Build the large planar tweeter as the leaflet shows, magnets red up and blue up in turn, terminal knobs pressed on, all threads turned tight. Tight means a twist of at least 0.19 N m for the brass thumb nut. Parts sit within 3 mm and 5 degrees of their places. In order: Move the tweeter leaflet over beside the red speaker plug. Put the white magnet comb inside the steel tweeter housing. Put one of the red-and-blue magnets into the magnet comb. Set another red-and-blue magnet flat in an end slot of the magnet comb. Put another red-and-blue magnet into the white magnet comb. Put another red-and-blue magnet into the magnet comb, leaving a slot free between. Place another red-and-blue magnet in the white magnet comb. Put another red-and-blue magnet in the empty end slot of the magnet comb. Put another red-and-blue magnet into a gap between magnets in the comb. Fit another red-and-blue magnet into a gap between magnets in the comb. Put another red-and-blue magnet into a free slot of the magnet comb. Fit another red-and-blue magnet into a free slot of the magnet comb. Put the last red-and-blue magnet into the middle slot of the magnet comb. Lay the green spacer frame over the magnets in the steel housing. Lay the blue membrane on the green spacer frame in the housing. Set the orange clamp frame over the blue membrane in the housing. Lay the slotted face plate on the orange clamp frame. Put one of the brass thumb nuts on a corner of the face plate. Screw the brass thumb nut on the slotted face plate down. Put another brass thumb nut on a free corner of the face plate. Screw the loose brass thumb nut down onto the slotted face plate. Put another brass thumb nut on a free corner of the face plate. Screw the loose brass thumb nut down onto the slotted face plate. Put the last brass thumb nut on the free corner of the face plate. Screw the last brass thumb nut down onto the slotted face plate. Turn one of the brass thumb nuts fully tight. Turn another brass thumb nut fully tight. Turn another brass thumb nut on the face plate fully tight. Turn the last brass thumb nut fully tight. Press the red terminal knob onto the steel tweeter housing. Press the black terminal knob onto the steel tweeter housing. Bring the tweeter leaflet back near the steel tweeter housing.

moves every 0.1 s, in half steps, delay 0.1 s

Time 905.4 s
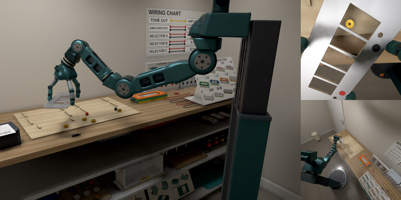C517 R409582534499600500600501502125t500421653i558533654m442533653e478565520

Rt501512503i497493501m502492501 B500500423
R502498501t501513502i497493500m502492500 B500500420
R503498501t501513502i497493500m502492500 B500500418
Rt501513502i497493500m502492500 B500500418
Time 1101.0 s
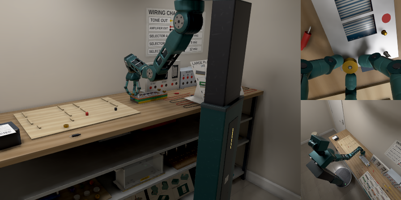C517 R475611654500600499502499400027t500478652i519511652m482510652e513563583

R501500502501458502500t500504501i497498501m503498501
R501500502500542500500t500502499i498499499m502499499
R500500500500590500500t500513494i484491491m516491491
R498500501500604500500t500521488i475486483m525485482
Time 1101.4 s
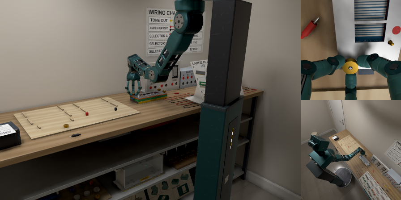C517 R475611654499600499490499401019t500481652i515509651m484509652e512563584

R498498501500606500500t500523487i474485482m527484481
R498498501499604498500t500521488i476486483m525485482
R501498502499604498500t500510496i489493494m512493494
R501498502499602498500t500499500i501500500m499500500
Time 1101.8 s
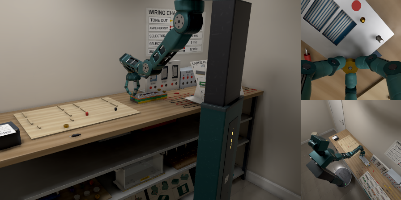C517 R475611654499600500422499437017t500482651i514508651m485508651e503552591

R501498502499542498500i501501500m499501500
R500498500500458500500t500498500i501501500m498501500
R502498499500410500500t500498500i501501500m498501500
R503500498500398500500t500498500
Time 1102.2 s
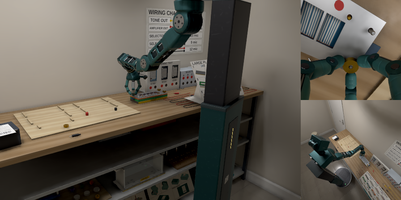C517 R475611654499600500431499428024t500479652i518510652m483510651e504554590

R502500499500396500500t500498500i501501499m498501500
R500502500500396500500t500500501i501501501m499501501
R500500500501396502500t500504500i498499501m502499501
R500500500501398502500i498499501
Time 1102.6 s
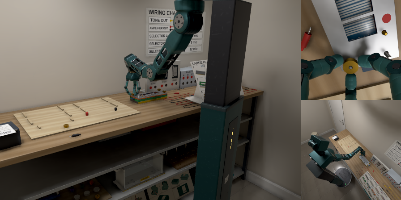C517 R475611654500600499502499400025t500479653i518511652m482510652e513563583

R503500501501458502500t500504500i497498500m503498500
R503500501500542500500t500509496i490494494m510494494
R499502498500590500500t500518490i478487486m523487485
R499500498500604500500t500520489i478487485m524486483
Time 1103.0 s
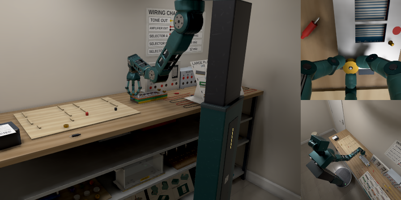C517 R475611654499600500490499400018t500482652i515509651m485509651e512563584

R499498498500606500500t500520489i477487485m525486483
R497498499499606498500t500520489i477487484
R497498499499604498500t500509496i489494494m512493494
R497498499499602498500t500499500i500500501m500500501
